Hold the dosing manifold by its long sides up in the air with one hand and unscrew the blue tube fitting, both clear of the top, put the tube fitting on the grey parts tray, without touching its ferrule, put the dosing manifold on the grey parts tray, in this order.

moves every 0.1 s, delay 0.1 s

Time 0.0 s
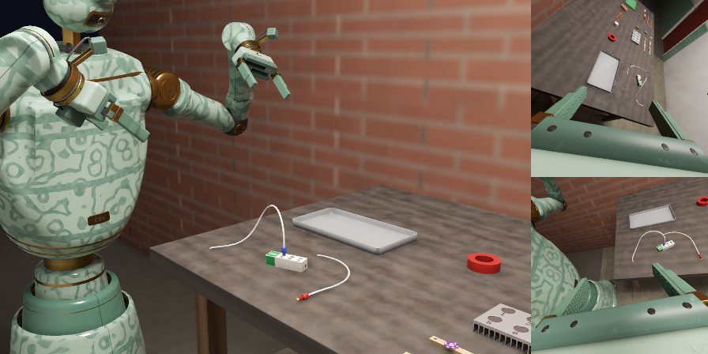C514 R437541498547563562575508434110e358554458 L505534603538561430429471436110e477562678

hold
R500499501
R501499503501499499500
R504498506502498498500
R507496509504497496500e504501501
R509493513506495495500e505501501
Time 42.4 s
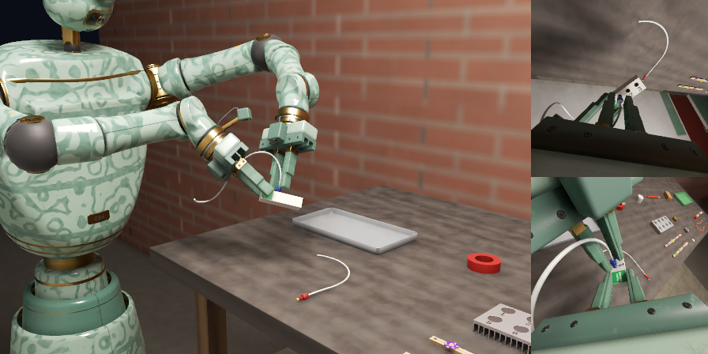C514 R501575508572565475516449415024e404541478 L507572513480581445566469431016e504510612

L499500500489546467500
L499499500488546468500e502508503
L499500500489546468500
L500500500489546468500e502509501
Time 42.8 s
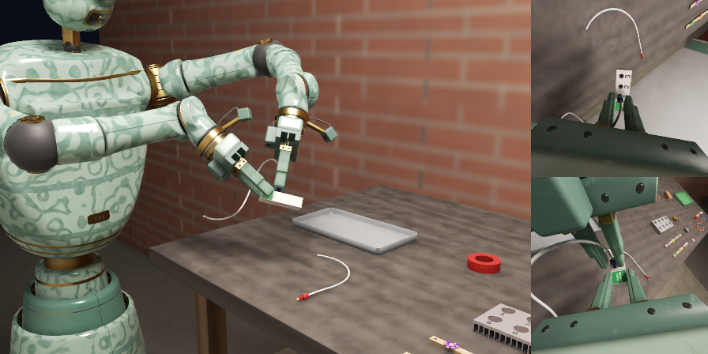C514 R501575508572565475517449415024e404541478 L506572513480581445491442419016e505513613

L499500499489546468500
L500500500489546468500e500500500
L499500500488546467500
L499499500488545468500
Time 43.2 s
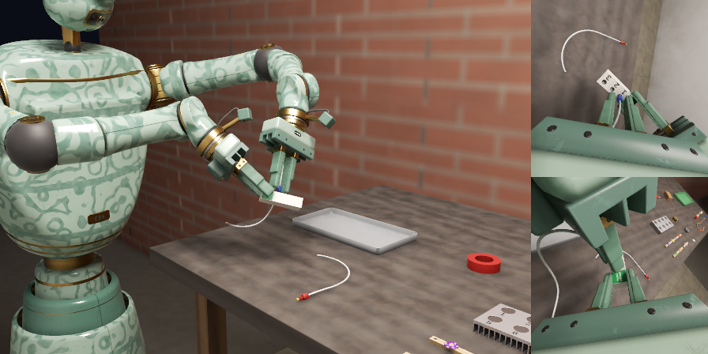C514 R502575508572565475517449415024e404541478 L507573513480581445421453460016e505515613

L499500500489546468500e500500500
L500500500489546468500
L499500500491536475500
L499499500495518487500
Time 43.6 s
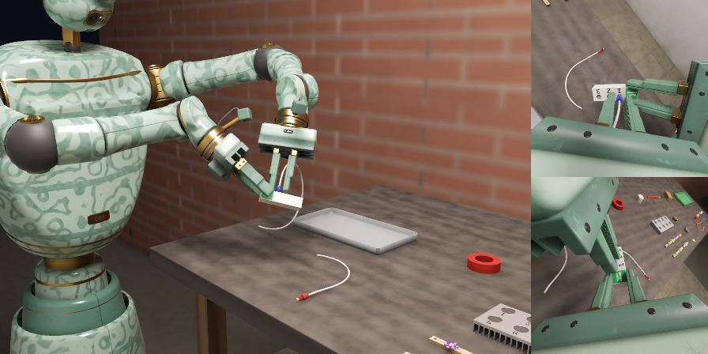C514 R502575508572565475517449415024e404541478 L506573512480581445402489518016e505515613

hold
hold
L500500501501500501483
hold
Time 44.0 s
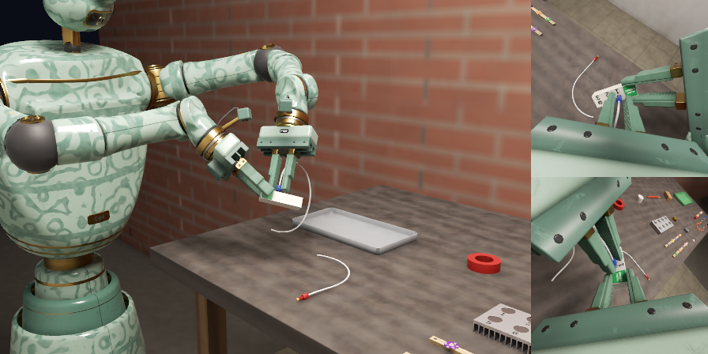C514 R501575508572565475517449415024e404541478 L506573512480581444409507542016e505516613

L499499500500500500500
hold
L499499500502490507500
L499499501507472519500
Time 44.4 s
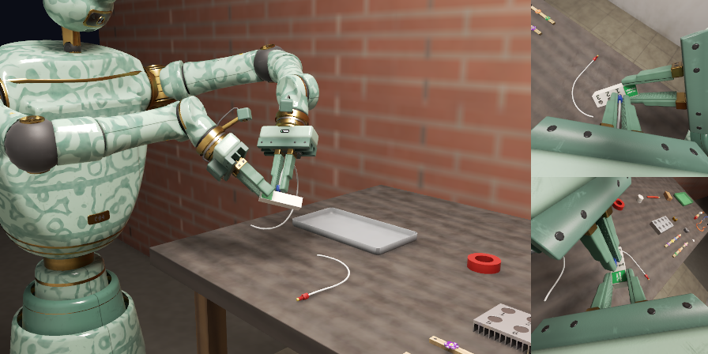C514 R501575508572565475517449415024e404541478 L506573512480581445409506542008e505516613

L499499501510459529500
L499499500511455532500e499496498
L499499500511455532500
L500499500511454532500
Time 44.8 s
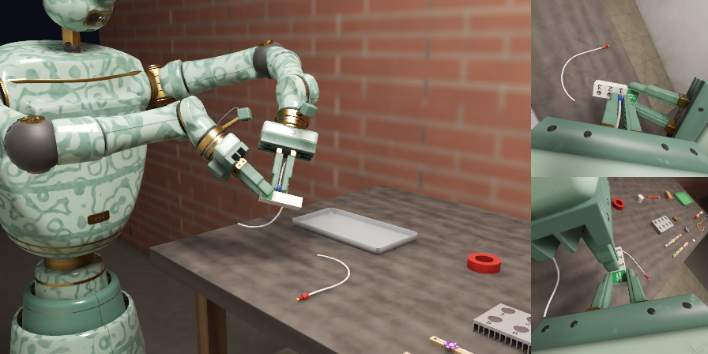C514 R501575508572565475517449415024e404541478 L506573512480581445405470491008e505514612

L500499500511454531500
L499499501511454532500e498493498
L500499501511454532500
L500499501511454533500
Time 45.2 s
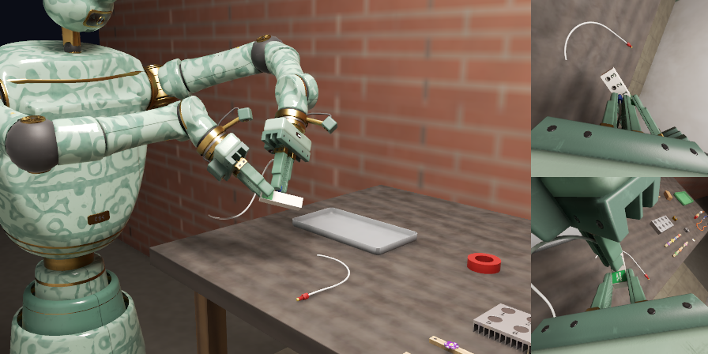C514 R502575508571565475517449415024e404541478 L506573512480581445453443433008e504510611

L500499501511454532500
L500498501511455532500e497491498
L500498502511454532500e498495499
L500498502511454532500e499496500
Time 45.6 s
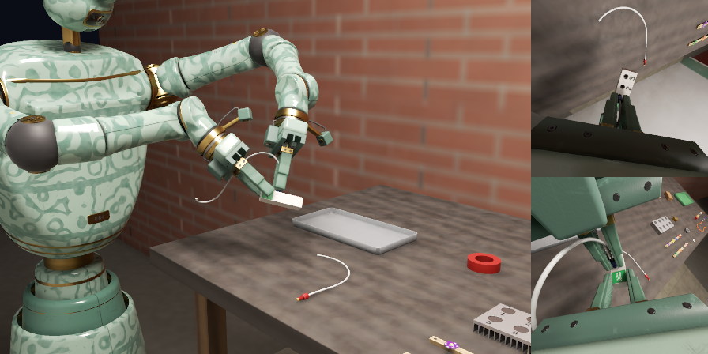C514 R502575509572565475517449416024e404541478 L506573512480581445523449417008e502506610

L500498502511455531500e499497500
L500498502511454532500e499497502
L500499502511455532500e500500501
L501497502511454533500e500499502
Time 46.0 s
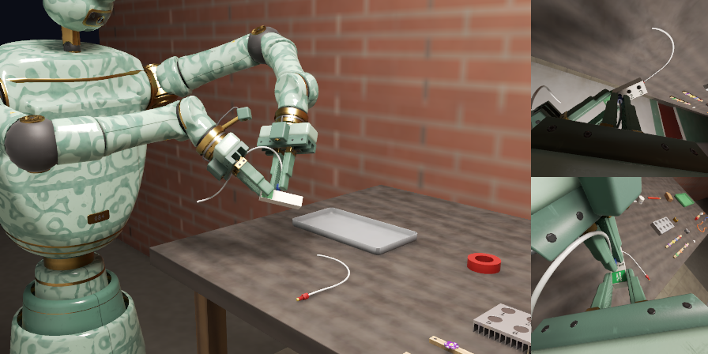C514 R501575509572565476517450415024e404541478 L506572513481581445590493458008e502505610

L500498502509464525500
L499497502505482513500e500499500
hold
L500499502
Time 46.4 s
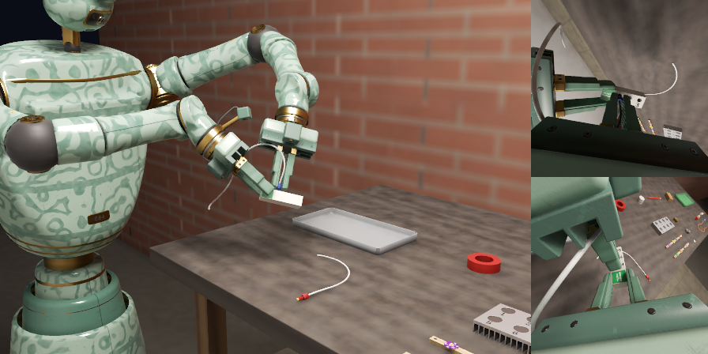C514 R501574509572565476517450415024e404541478 L507572513481581445596528507008e501504610

hold
hold
L499499500500500500500
hold
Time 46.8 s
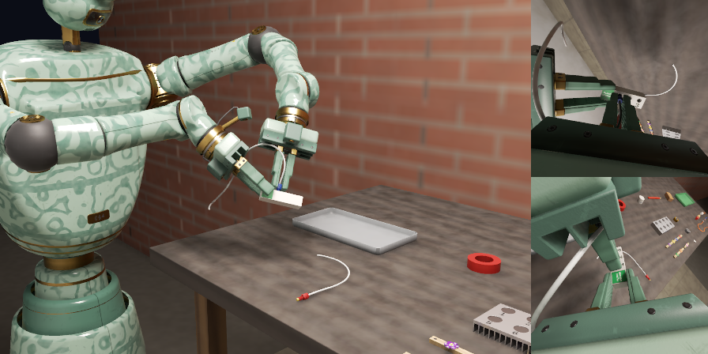C514 R502574509572565476517450415024e404541478 L507572513480581445595529508008e501504610

hold
hold
L499499500500500500500
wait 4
L500498503496520486510
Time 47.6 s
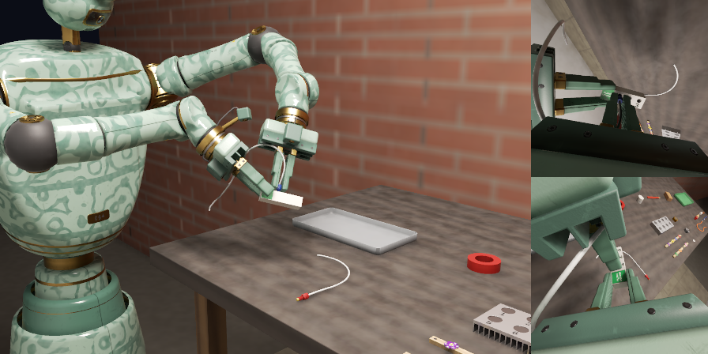C514 R501574509572565475517450415024e404541478 L507572512480581444595529509008e501504609

L500498504491539473508
L499499503489546468500e505513507
L499499501489545468500
L499500500489546468500
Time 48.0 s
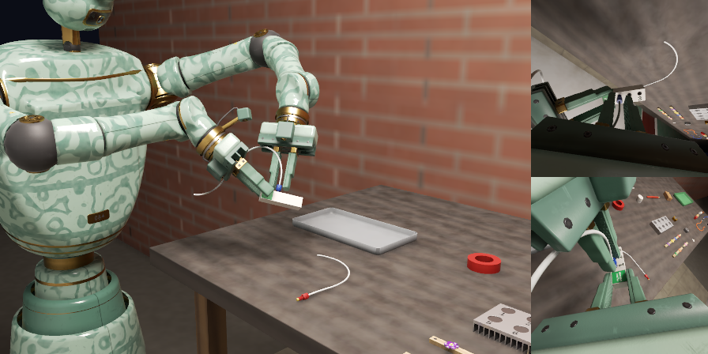C514 R501575508572565475516449415024e404541478 L507572513480581445593498464016e503507611

L499500500489546468500
L500500500489546468500
L500500500489546468500e503511502
L499500500489546468500
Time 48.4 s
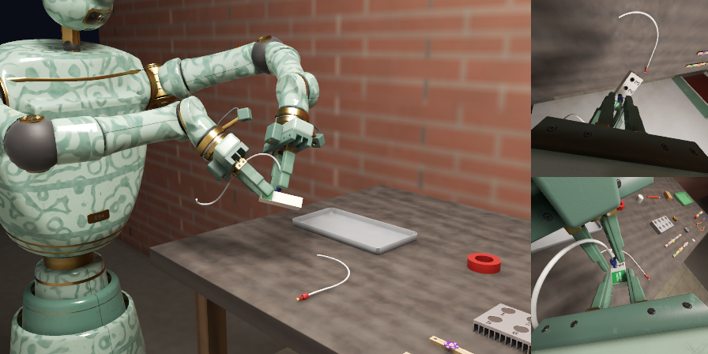C514 R501575508572565475517449415024e404541478 L507572513480581445541456420016e504511612

L499500500489545468500
L499499499488546468500
L499500499488546468500
L500501500489546467500
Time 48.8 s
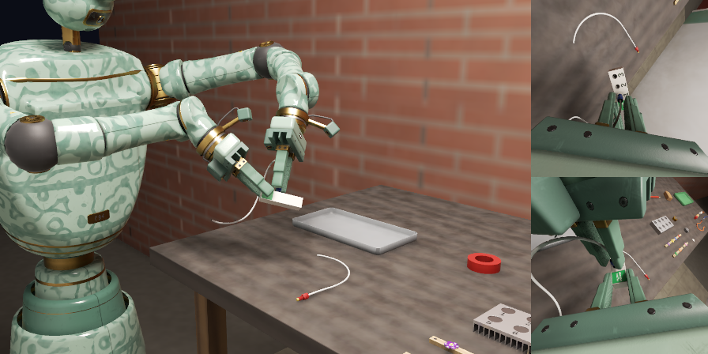C514 R501575508572565475517449415024e404541478 L506572513480581445462442428016e505514613

L499500500489546467500
L499499500489546468500
L499500500489546468500e499496498
L500500500488546468500
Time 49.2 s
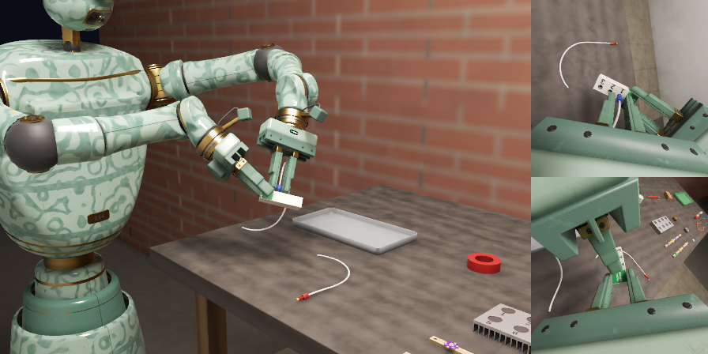C514 R501575508572565475517449415024e404541478 L506573512480581445407466483016e505516613

L499500500489543470500
L499500500493527481500
L500499500498510493500
hold
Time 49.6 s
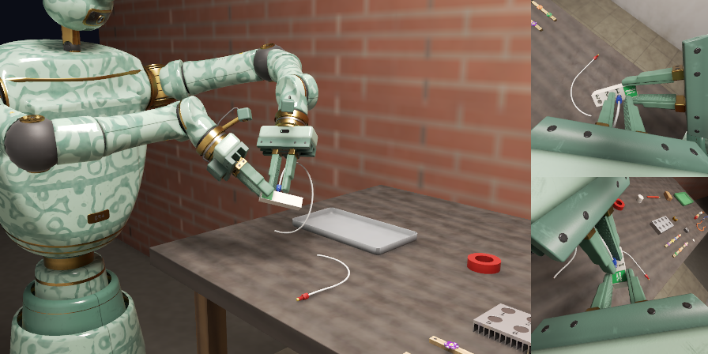C514 R502575508572565475517449415024e404541478 L506573512480581445409506540016e505515613

L499500501500500500483
L499500501
hold
hold
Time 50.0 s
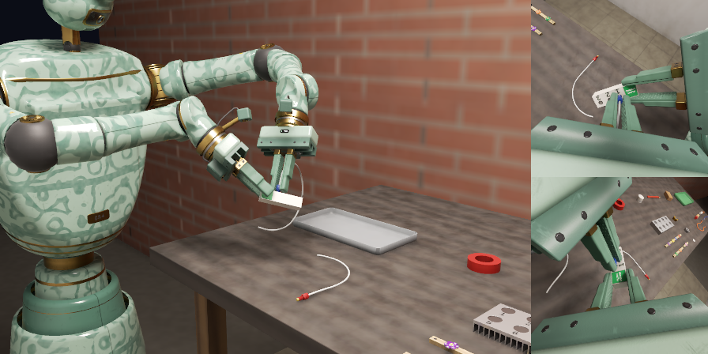C514 R501575508572565475517449415024e404541478 L506573512480581445409507542008e505515613

L499499500501497503500
L499499500505481513500
L499500500509464525500e499497500
L499499501510456531500
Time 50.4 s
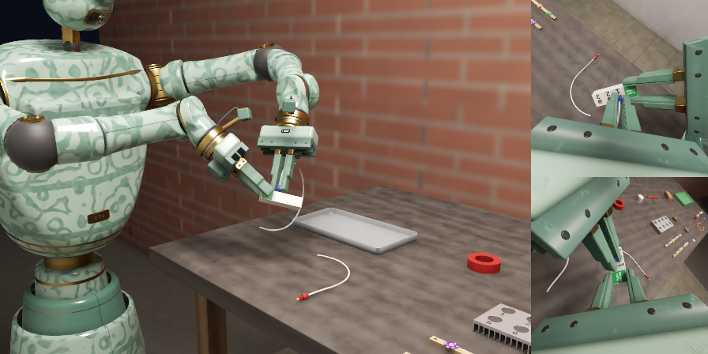C514 R501575508572565475517449415024e404541478 L506573512480581445405498532008e505515612

L499499501511455532500
L499499500511455532500
L499499500511454532500e498492498
L499499501511454532500
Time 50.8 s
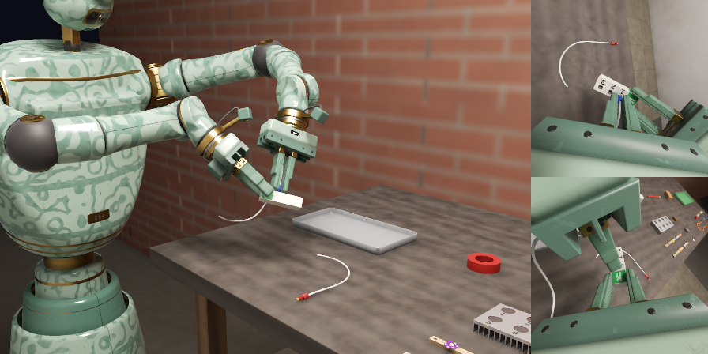C514 R501575508571565475517449415024e404541479 L506573512480581445417456466008e504512612

L500499501511455532500
L500499501511455532500e498494498
L500499501511455532500
L500499501511454532500
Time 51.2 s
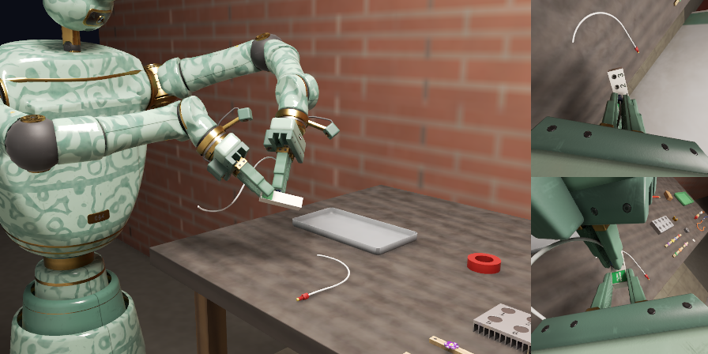C514 R502575508571565475517449415024e404541479 L506573512480581445482442421008e503509611

L500498501511454532500
L500498502511455532500e498494499
L500498502511454532500e500499501
L500498502511454532500e500499502
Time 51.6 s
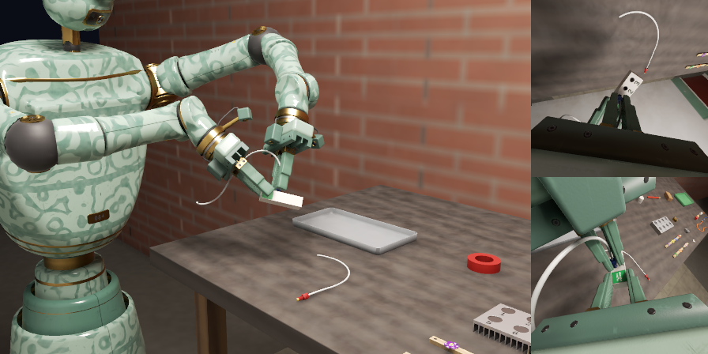C514 R502574509572565475517449415024e404541478 L506573512480581445559465428008e502505610

L500497502511454532500e499497501
L500497502511454533500e500499501
L500498502510458530500e500499500
L500498502507473519500
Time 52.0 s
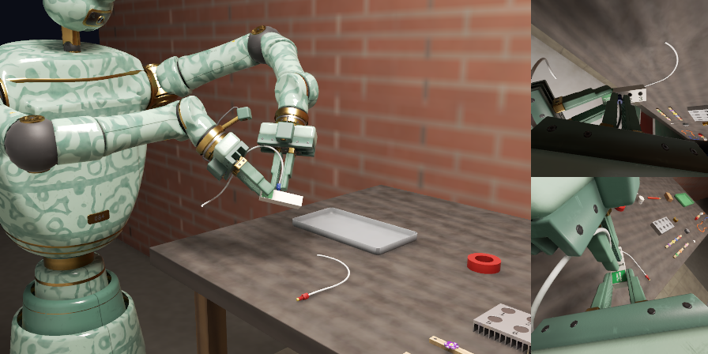C514 R502574509572565476517450415024e404541478 L506572513480581445598512482008e502504610

L499498502503490507500
hold
hold
L500499500500500500500
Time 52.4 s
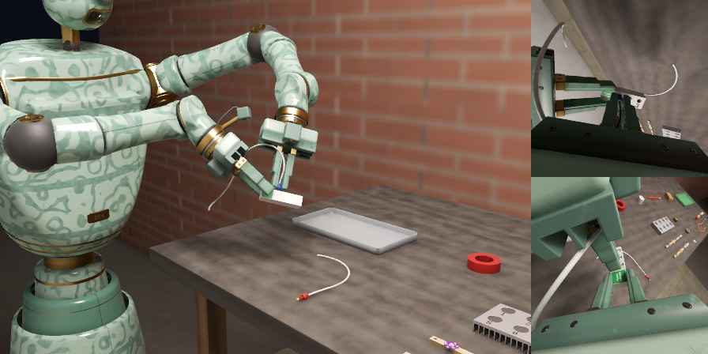C514 R502574509572565476517450415024e404541478 L507572513481581445596528508008e501504609

hold
L499499501
hold
L499499500500500500500
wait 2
L500499501
